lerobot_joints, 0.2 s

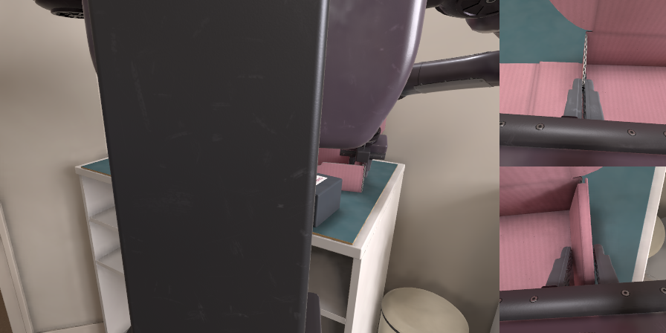R joints 60 47 -77 93 -58 -38 127, 573 -216 36, 44 -3 -90, -11 -99 -2, 27. L joints 87 17 -123 92 -28 -48 -39, 597 6 59, 76 -13 -63, -17 -98 -1, 2. Torso joints 742. Base. Camera -334 -56 343, 94 15 -32, 16 -99 1
{"right_j1.pos": 60.2, "right_j2.pos": 47.2, "right_j3.pos": -77.3, "right_j4.pos": 93.1, "right_j5.pos": -58.1, "right_j6.pos": -37.8, "right_j7.pos": 127.1, "right_grip.pos": 25, "left_j1.pos": 87.5, "left_j2.pos": 16.7, "left_j3.pos": -123.2, "left_j4.pos": 92.4, "left_j5.pos": -27.6, "left_j6.pos": -48.2, "left_j7.pos": -38.7, "left_grip.pos": 2, "t1.pos": 741.5, "forward.pos": 0.0, "left.pos": 0.0, "turn_left.pos": 0.0}

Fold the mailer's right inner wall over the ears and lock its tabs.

{"right_j1.pos": 59.8, "right_j2.pos": 47.0, "right_j3.pos": -77.8, "right_j4.pos": 93.4, "right_j5.pos": -57.1, "right_j6.pos": -39.7, "right_j7.pos": 126.6, "right_grip.pos": 35, "left_j1.pos": 87.3, "left_j2.pos": 16.8, "left_j3.pos": -123.1, "left_j4.pos": 92.2, "left_j5.pos": -27.9, "left_j6.pos": -47.7, "left_j7.pos": -38.6, "left_grip.pos": 0, "t1.pos": 741.3, "forward.pos": 0.0, "left.pos": 0.1, "turn_left.pos": 0.0}
